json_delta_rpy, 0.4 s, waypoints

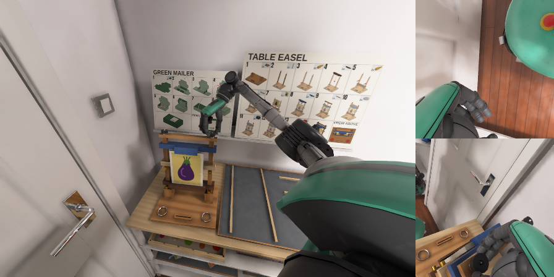R 484 -370 1162, -15 5 -99, 23 97 2, 23, tips 15 28 124, 24 66 125, 6 65 125, -10 40 65, -21 40 58. L 4 360 482, -68 16 -72, -73 -9 67, 25, tips 15 -27 124, 21 -67 126, 4 -66 125, -12 -68 122, -27 -70 109. Base. Head -36 31. Camera 84 -53 1450, 68 -50 -53, -59 -81 1

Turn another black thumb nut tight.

{"right": {"position": {"x": 0.6, "y": -0.6, "z": -0.6}, "rotation": {"roll": -2.4, "pitch": 1.9, "yaw": -15.5}, "grip": 0.07, "thumb": {"thumb_x": 1.8, "thumb_y": 14.1, "thumb_z": -3.4}, "index": {"index_x": -0.6, "index_y": -8.2, "index_z": -2.1}, "middle": {"middle_x": 0.1, "middle_y": -7.2, "middle_z": -2.1}, "ring": {"ring_x": 0.0, "ring_y": -0.1, "ring_z": -4.3}, "little": {"little_x": 0.9, "little_y": 1.0, "little_z": -3.6}}, "left": {"position": {"x": -0.2, "y": 0.2, "z": 0.1}, "thumb": {"thumb_x": 0.1, "thumb_y": 0.2, "thumb_z": 0.0}, "index": {"index_x": 0.0, "index_y": 0.1, "index_z": -0.8}, "middle": {"middle_x": 0.0, "middle_y": 0.7, "middle_z": 0.1}, "little": {"little_x": 0.0, "little_y": -0.6, "little_z": 0.2}}, "head": {"pan": 0.1, "tilt": 0.0}}
